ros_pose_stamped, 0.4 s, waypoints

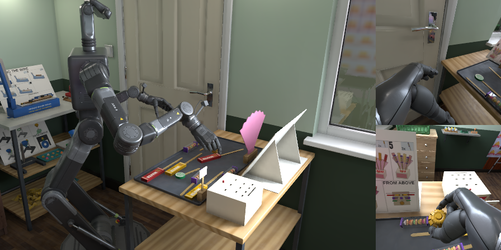R 507 -360 154, 46 19 -87, 33 -94 -3, 24, tips 14 19 124, 15 72 125, 6 45 64, -10 42 57, -22 41 52. L 381 223 140, 41 -58 -71, -87 -49 -10, 96, tips 15 12 123, 21 -106 124, 4 -106 125, -13 -107 122, -28 -104 102. Base. Camera 60 -1696 789, 22 91 -35, 97 -23 2
right_pose: {position: {x: 0.5073, y: -0.3596, z: 0.1541}, orientation: {x: -0.952, y: -0.160, z: -0.253, w: 0.057}}
right_gripper: {position: 0.0239}
right_thumb: {thumb_x: 0.0140, thumb_y: 0.0194, thumb_z: 0.1244}
right_index: {index_x: 0.0150, index_y: 0.0719, index_z: 0.1254}
right_middle: {middle_x: 0.0062, middle_y: 0.0447, middle_z: 0.0637}
right_ring: {ring_x: -0.0102, ring_y: 0.0423, ring_z: 0.0570}
right_little: {little_x: -0.0217, little_y: 0.0411, little_z: 0.0518}
left_pose: {position: {x: 0.3813, y: 0.2232, z: 0.1403}, orientation: {x: 0.787, y: -0.483, z: 0.353, w: 0.151}}
left_gripper: {position: 0.0960}
left_thumb: {thumb_x: 0.0150, thumb_y: 0.0120, thumb_z: 0.1231}
left_index: {index_x: 0.0211, index_y: -0.1057, index_z: 0.1242}
left_middle: {middle_x: 0.0040, middle_y: -0.1062, middle_z: 0.1253}
left_ring: {ring_x: -0.0126, ring_y: -0.1069, ring_z: 0.1215}
left_little: {little_x: -0.0281, little_y: -0.1044, little_z: 0.1022}
base: {forward: 0.0000, left: 0.0000, turn_left: 0.000}

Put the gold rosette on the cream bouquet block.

right_pose: {position: {x: 0.4867, y: -0.5258, z: 0.1563}, orientation: {x: -0.965, y: -0.022, z: -0.260, w: 0.017}}
right_gripper: {position: 0.0087}
right_thumb: {thumb_x: 0.0143, thumb_y: 0.0274, thumb_z: 0.1234}
right_index: {index_x: 0.0165, index_y: 0.0637, index_z: 0.1235}
right_middle: {middle_x: 0.0062, middle_y: 0.0447, middle_z: 0.0636}
right_ring: {ring_x: -0.0103, ring_y: 0.0426, ring_z: 0.0569}
right_little: {little_x: -0.0210, little_y: 0.0403, little_z: 0.0525}
left_pose: {position: {x: 0.3812, y: 0.2230, z: 0.1404}, orientation: {x: 0.787, y: -0.483, z: 0.352, w: 0.151}}
